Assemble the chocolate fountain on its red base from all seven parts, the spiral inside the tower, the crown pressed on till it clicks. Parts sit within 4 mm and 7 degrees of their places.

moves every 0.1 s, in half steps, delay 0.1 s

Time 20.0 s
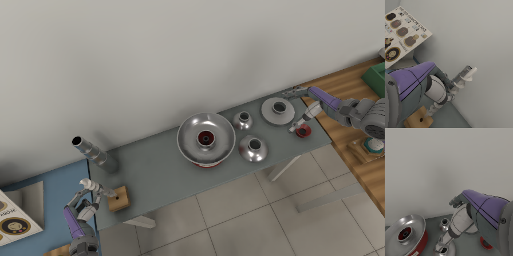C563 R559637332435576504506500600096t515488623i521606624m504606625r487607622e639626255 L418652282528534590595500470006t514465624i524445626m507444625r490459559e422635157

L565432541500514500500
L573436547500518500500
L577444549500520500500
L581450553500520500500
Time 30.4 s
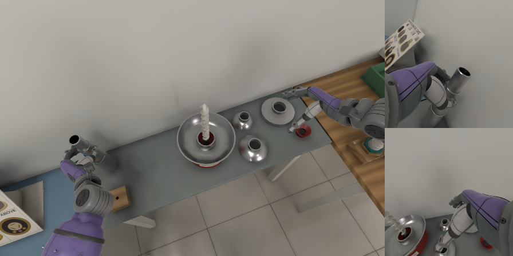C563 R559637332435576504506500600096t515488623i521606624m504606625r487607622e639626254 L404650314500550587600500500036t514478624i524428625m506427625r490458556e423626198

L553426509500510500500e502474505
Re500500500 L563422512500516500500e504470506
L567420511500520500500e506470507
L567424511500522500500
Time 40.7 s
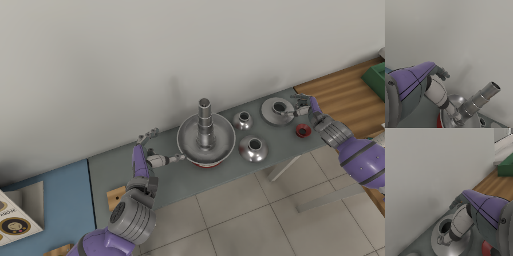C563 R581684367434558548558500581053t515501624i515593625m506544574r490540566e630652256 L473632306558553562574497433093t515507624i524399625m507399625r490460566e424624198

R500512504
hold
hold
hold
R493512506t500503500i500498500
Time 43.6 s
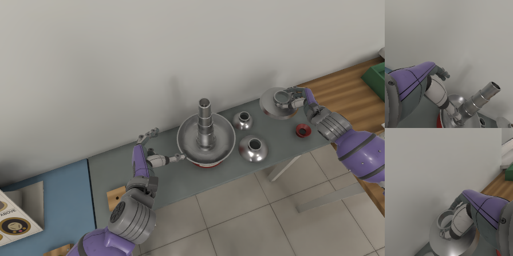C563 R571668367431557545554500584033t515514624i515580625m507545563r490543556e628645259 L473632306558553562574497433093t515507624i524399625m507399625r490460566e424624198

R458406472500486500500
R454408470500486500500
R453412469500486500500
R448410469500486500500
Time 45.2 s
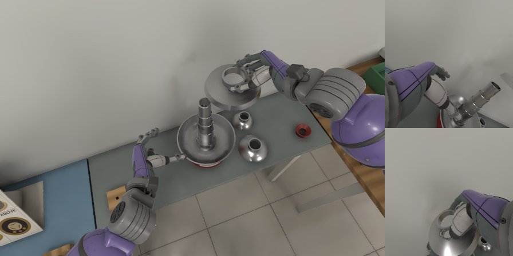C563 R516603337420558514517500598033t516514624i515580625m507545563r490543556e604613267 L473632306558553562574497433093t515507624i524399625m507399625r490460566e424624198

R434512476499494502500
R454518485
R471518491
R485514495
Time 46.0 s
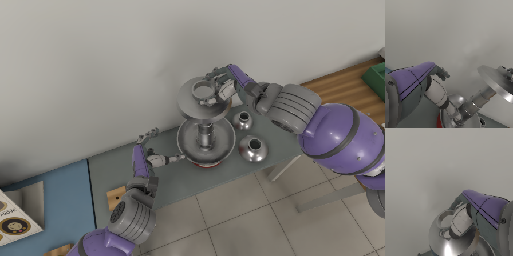C563 R500606331419557511513500599033t516514624i515580625m507545563r490543556e594613268 L473632306558553562574497433093t515507624i524399625m507399625r490460566e424624198

R501540498
R503556499
R503564499
R500568500e519534502
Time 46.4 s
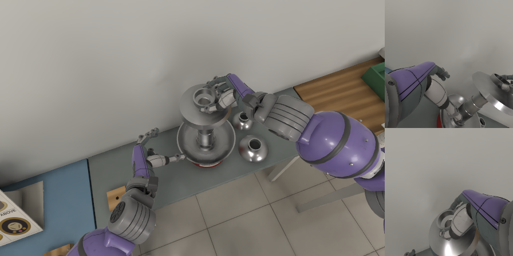C563 R500615331419557511513500599033t516514624i515580625m507545563r490543556e597618268 L473632306558553562574497433093t515507624i524399625m507399625r490460566e424624198

R500574500t500522496e516532503
R500574500e514536502
R502576501
R500572500
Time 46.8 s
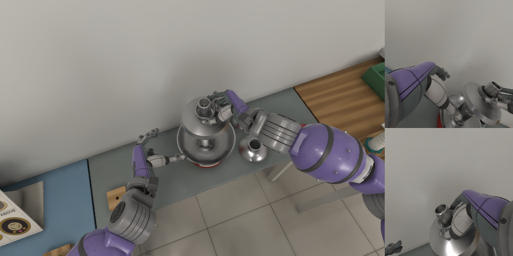C563 R500632331419557511513500599033t515514624i515580625m507545563r490543556e600626269 L473632306558553562574497433093t515507624i524399625m507399625r490460566e424624199

R500566500
R500556500
R500542500
R500532500
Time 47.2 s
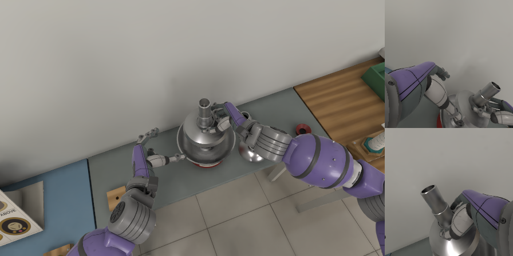C563 R500645331419557511513500599033t515514624i515580625m507545563r490543556e602634269 L473632306558553562574497433093t515507624i524399625m507399625r490460566e424624199

R500532500
R500528500
R501524498
hold
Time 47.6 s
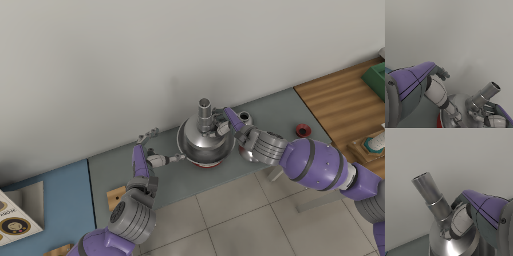C563 R500652331419557511513500599033t515514624i515580625m507545563r490543556e602638268 L473632306558553562574497433093t515507624i524399625m507399625r490460566e424624199

R500504500
hold
Rt503522496
Rt502517498i501483498
R500500500t500506500i500494500
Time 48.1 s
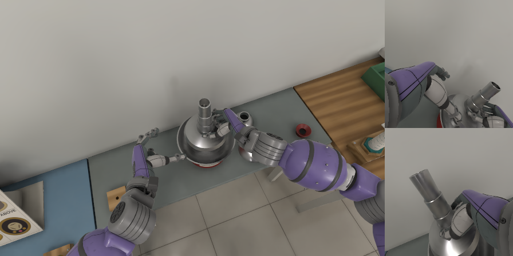C563 R500652331419557511513500599033t515514624i515580625m507545563r490543556e603639268 L473632306558553562574497433093t515507624i524399625m507399625r490460566e424624199

R500498500t499500500i500501500
Rt499499500i500501500
Rt499498500i500501500
Rt500498500i500502500
Rt500494500i500505500m500500502r500499501
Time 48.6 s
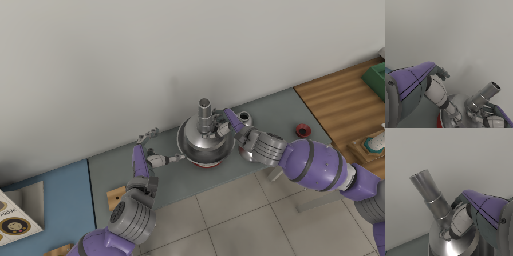C563 R500652331419557511513500599037t515511625i515583626m507545563r490543556e603639268 L473632306558553562574497433093t515507624i524399625m507399625r490460566e424624199

Rt500492500i500508500m500499506r500499505
Ri500506500m500498507r500498506
Rm500499507r500498506
R502498501m500500505r500499505
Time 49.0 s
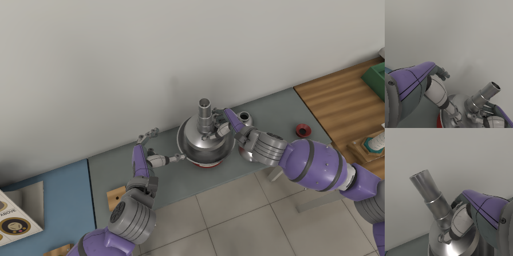C563 R500652331419557511513500599048t515504625i515590626m507543569r490541562e603638268 L473632306558553562574497433093t515507624i524399625m507399625r490460566e424624199

R514490498m500501504
R528480497
R539472496r500500501
R548472496
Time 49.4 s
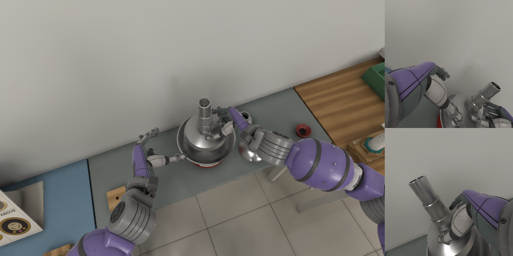C563 R504649330419557511513500599049t515503625i515590626m507544574r490540565e605638268 L473632306558553562574497433093t515507624i524399625m507399625r490460566e424624199

R563486503t500507500i500493500m500500499r500500499
R574508512t500501500i500499500m500499500r500500501
R580532517500500500500t500510500i500491500m500500499r500500499
R580548517500502500500t500497500i500503500m500500501r500500501
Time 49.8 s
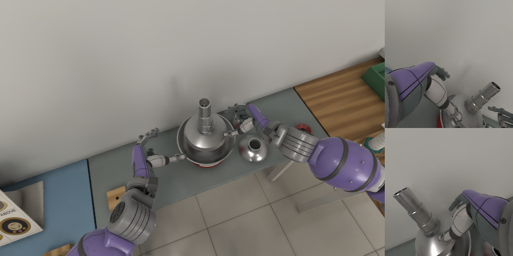C563 R518648332419557511513500599044t515506625i515587626m507543574r490540566e617637266 L473632306558553562574497433093t515507624i524399625m507399625r490460566e424624199

R582564514
R578570508500502500500
R572576501500502500500e554526465
R564576495500502500500e546524466
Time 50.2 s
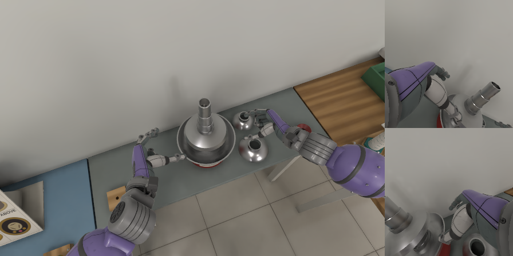C563 R535662334419557512515500599047t515504625i515589626m507544574r490540566e629643259 L473632306558553562574497433093t515507624i524399625m507399625r490460566e424624199

R561578491e542528467
R552576489500502500500e534530469
R541564488
R530552488
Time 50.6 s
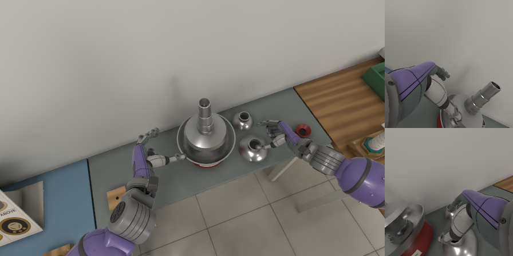C563 R548678332419557514517500599047t515504625i515589626m507544574r490540566e639648252 L473632306558553562574497433093t515507624i524399625m507399625r490460566e424624198

R520538490
R512526492
R505512498
hold
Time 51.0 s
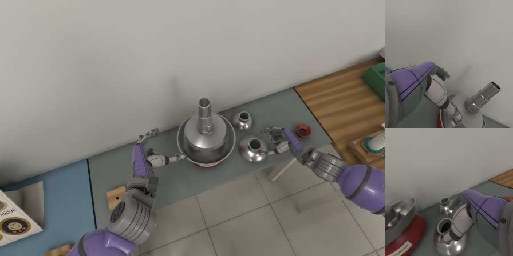C563 R552686330419557514517500599047t515504625i515589626m507544574r490540566e642652248 L473632306558553562574497433093t515507624i524399625m507399625r490460566e424624198

hold
hold
R491512500t500504500i500496500
R484526501
R481530502
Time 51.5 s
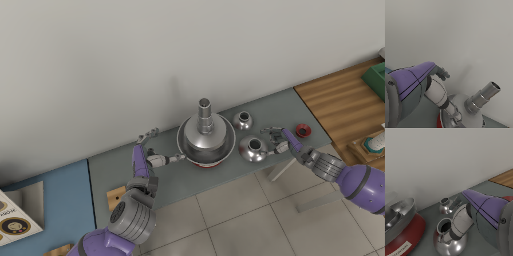C563 R551687330419557514517500599046t515505625i515588626m507544574r490540566e641653249 L473632306558553562574497433093t515507624i524399625m507399625r490460566e424624198

R481528502t500505500i500495500
R486522502500502500500t500510500i500491500
R488518501t500504500i500496500m500500499r500500499
R495510502t500499500m499500500
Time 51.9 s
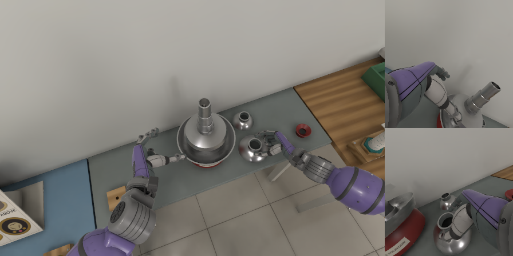C563 R547693330419557514517500599036t515512625i515581626m507544575r490540566e637658249 L473632306558553562574497433093t515507624i524399625m507399625r490460566e424624198

Rt500502500i500497500
hold
Rt500504500i500495500r500500501
Ri500496499
Rt501511498i501488498m501500498r500500498
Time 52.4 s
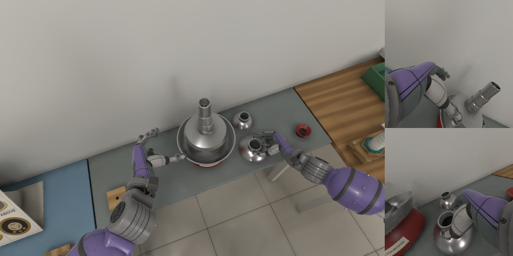C563 R546694331419557514517500598031t515514625i515578626m506544574r490540566e636659249 L473632306558553562574497433093t515507624i524399625m507399625r490460566e424624198

Rt502520496i502481496m501500497r500500497
Rt502522495i502479495m500500497r500500497
Rt501522496i502477495m500500497r500500497
Rm500500497r500500497
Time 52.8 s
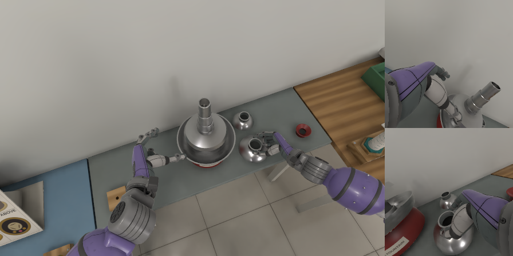C563 R546694330419557514517500598028t515517624i515576625m506544572r490540563e636659249 L473632306558553562574497433093t515507624i524399625m507399625r490460566e424624198

Rm500500497r500500497
Rt502522496m500500497r500501497
R500496500
R500480500m500500497r500501497
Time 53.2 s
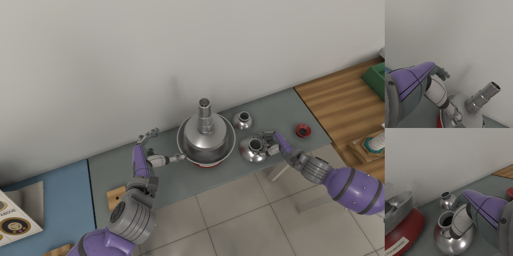C563 R546694331419557514517500598028t515516624i515575625m506544568r490540560e636659249 L473632306558553562574497433093t515507624i524399625m507399625r490460566e424624198

R500458500
R501432498m500500497r500501498
R501410498e515448509
R502396496
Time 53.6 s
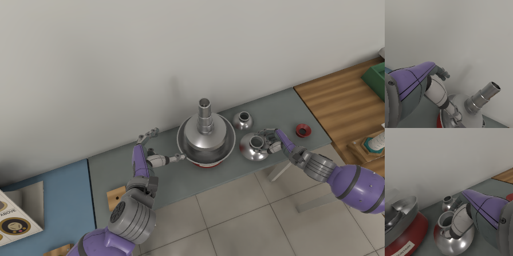C563 R546685330419557514517500598028t515516624i514575625m506544565r490542557e638654250 L473632306558553562574497433093t515507624i524399625m507399625r490460566e424624198

R501392494m500501499r500501499
R498390495500502500500
R496388494
R492390494
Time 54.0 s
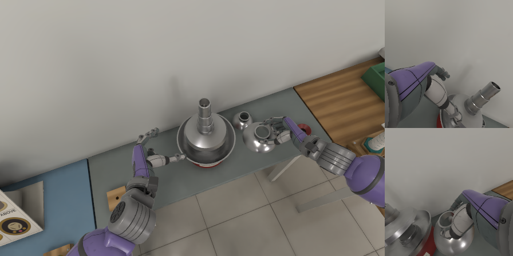C563 R547662329419557515518500598029t515516624i514575625m506545563r490543555e640643252 L473632306558553562574497433093t515507624i524399625m507399625r490460566e424624198

R488392492e489446515
R481390493500502500500
R477392494
R469396496
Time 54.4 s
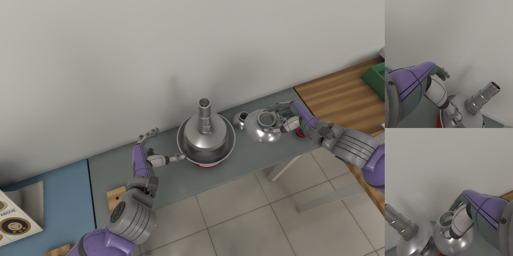C563 R543635328420557516520500598029t515516624i514575625m506545563r490543555e637629256 L473632306558553562574497433093t515507624i524399625m507399625r490460566e424624198

R460398497
R444402498500502500500
R431412501
R419430504
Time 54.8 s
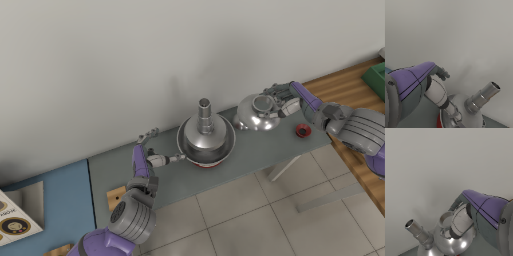C563 R535616327420557516520500598029t515516624i514575625m506545563r490543555e628621261 L473632306558553562574497433093t515507624i524399625m507399625r490460566e424624199

R411446507500502500500
R401464509e407458514
R401482509502502501500
R418500510
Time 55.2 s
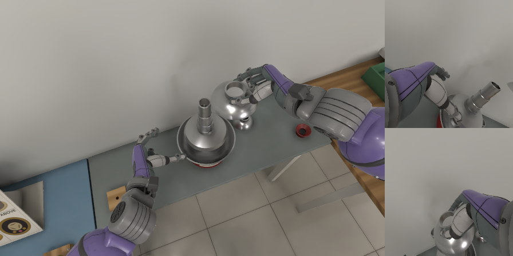C563 R516604329420558516521501598029t515516624i514575625m506545563r490543555e609611266 L473632306558553562574497433093t515507624i524399625m507399625r490460566e424624199

R433512511t501522495
R456518508
R476518504
R490512502
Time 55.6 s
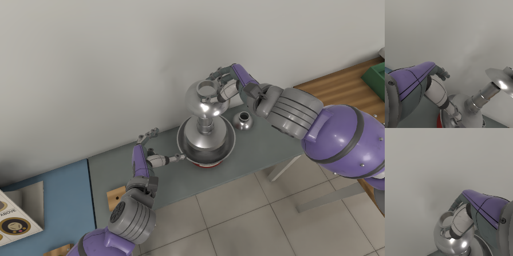C563 R500605331420557517521500598029t514516624i514575625m506545563r490543555e594610267 L473632306558553562574497433093t515507624i524399625m507399625r490460566e424624199

hold
hold
R501516498
R499536497
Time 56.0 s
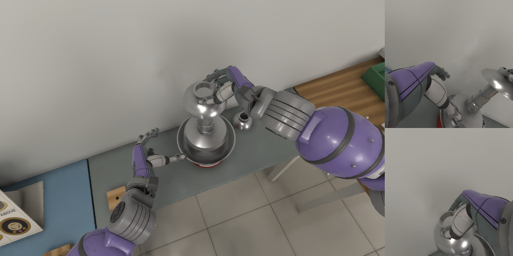C563 R499607331420557518521500598029t514516624i514575625m506545563r490543555e595611267 L473632306558553562574497433093t515507624i524399625m507399625r490460566e424624199

R500550500
R500560500
R500564500
R500566500
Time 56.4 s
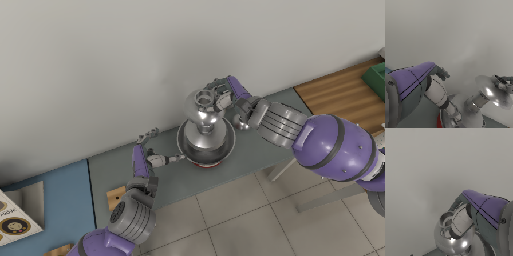C563 R499616331420557518521500598029t514516624i514575625m506545563r490543555e597616268 L473632306558553562574497433093t515507624i524399625m507399625r490460566e424624199

R500562500
R501556498
R500544500
R500536500
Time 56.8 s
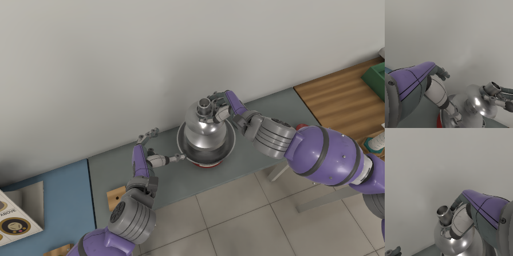C563 R499630331420557518521500598029t514516624i514575625m506545563r490543555e599624269 L473632306558553562574497433093t515507624i524399625m507399625r490460566e424624199

R500530500
R500528500
R500526500
R500520500
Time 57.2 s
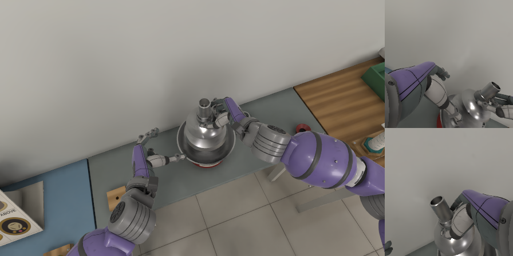C563 R499637331420557518521500598029t514516624i514575625m506545563r490543555e600628269 L473632306558553562574497433093t515507624i524399625m507399625r490460566e424624199

R500510500
hold
hold
Rt501517498i503483497
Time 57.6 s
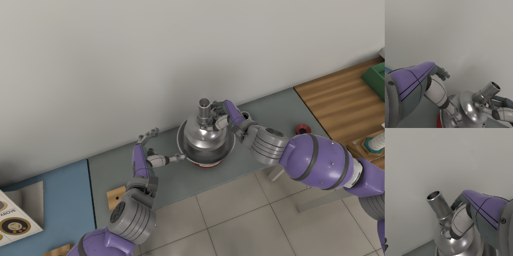C563 R499640331420557518521500598029t514516624i514575625m506545563r490543555e600629269 L473632306558553562574497433093t515507624i524399625m507399625r490460566e424624199

R500498500t500506499i501494499
Rt500499500i499500500
R500498500t500499500i499501500
Rt501499500i500502500
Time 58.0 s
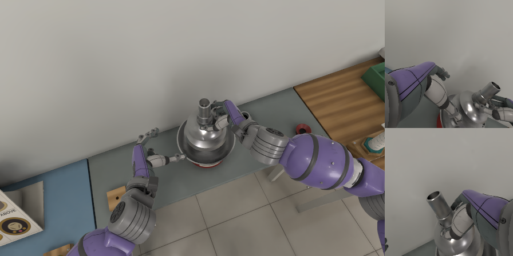C563 R499640331420557518521500598032t514514624i514577625m506545563r490543555e600629269 L473632306558553562574497433093t515507624i524399625m507399625r490460566e424624199

Rt500498500i500502500
Rt500495500i500506500m500500502r500499502
Rt500493500i500508500m500499506r500499505
Rt501494500r500497506
Rt501497500m500500506r500498506
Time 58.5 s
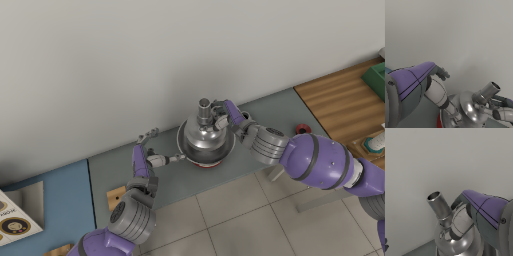C563 R499640331420557518521500598039t514510624i514583625m506544565r490542558e600629269 L473632306558553562574497433093t515507624i524399625m507399625r490460566e424624199

R503498499m500500506r500499505
R515490496r500500504
R529480494
R543472493m500500501
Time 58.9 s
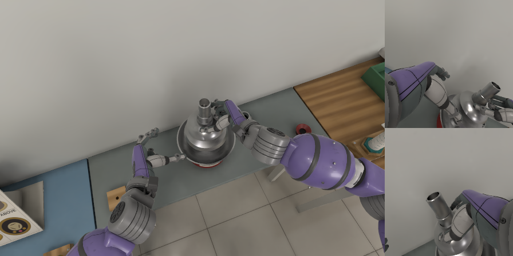C563 R501638331420557518521500598044t515506624i514586625m506544573r490540565e603628269 L473632306558553562574497433093t515507624i524399625m507399625r490460566e424624199

R554472498t500501500
R564486519500502500500
R571506542500504500500
R575528557500506500500
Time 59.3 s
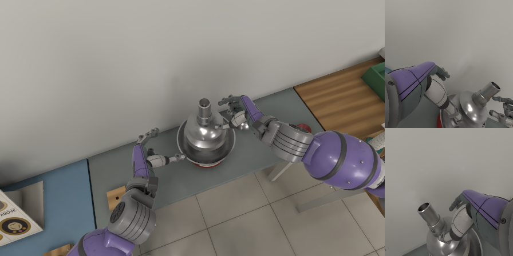C563 R512634331420557518522500598043t515507624i514586625m506544574r490540566e611627267 L473632306558553562574497433093t515507624i524399625m507399625r490460566e424624199

R574544559498508499500
R571556557500508500500
R566564553500508500500
R560574546500510500500
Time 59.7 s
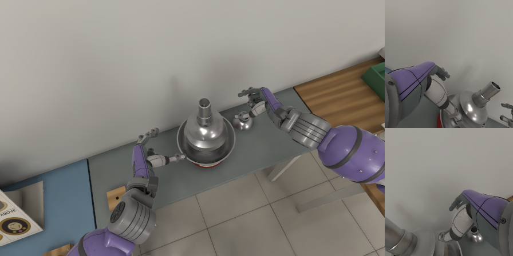C563 R528643344421557522527500596043t515507624i514586625m506544574r490540566e619632265 L473632306558553562574497433093t515507624i524399625m507399625r490460566e424624199

R556580541500510500500e518530489
R551588537500508500500
R546590534500508500500
R533594529500508500500
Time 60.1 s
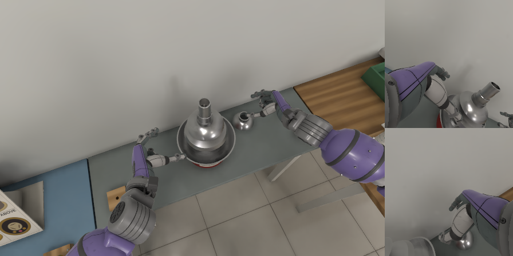C563 R542662354423558527534500594043t515507624i514586625m506544574r490540566e622641263 L473632306558553562574497433093t515507624i524399625m507399625r490460566e424624198

R522590524500508500500
R509582518500506500500
R500564515500504500500
R493544510
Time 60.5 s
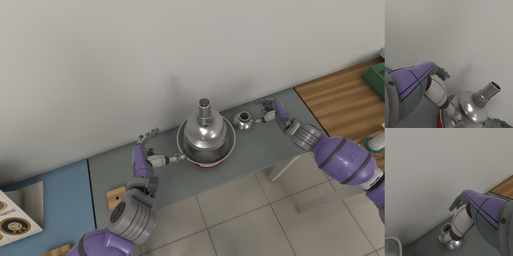C563 R546681359424558531538500593043t515507624i514586625m506544574r490540566e619650262 L473632306558553562574497433093t515507624i524399625m507399625r490460566e424624198

R491528505500502500500
R495514502
hold
hold
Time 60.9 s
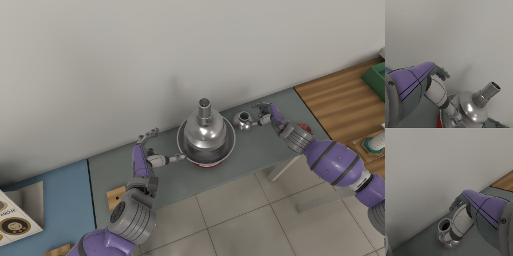C563 R545686360425558532539500592043t515507624i514586625m506544574r490540566e616652262 L473632306558553562574497433093t515507624i524399625m507399625r490460566e424624198

hold
hold
R492512503t500503500i500497500
R484524506t500505500i500495500
R479530508t500505500
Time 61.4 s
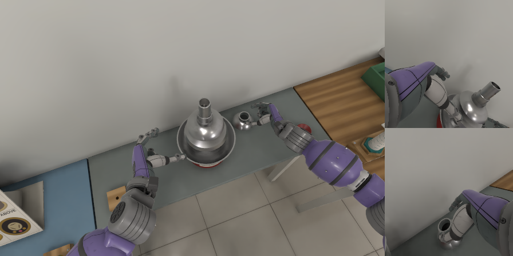C563 R543688360425557532539500592041t515509624i514585625m506544574r490540566e616652262 L473632306558553562574497433093t515507624i524399625m507399625r490460566e424624198

R483528508t500502500i501498500
R487524505t500509500i501491500m500500499r500500499
R489518504t500503500i500495500m500500501r500500501
Rt500503500i500495500m500500501r500500501
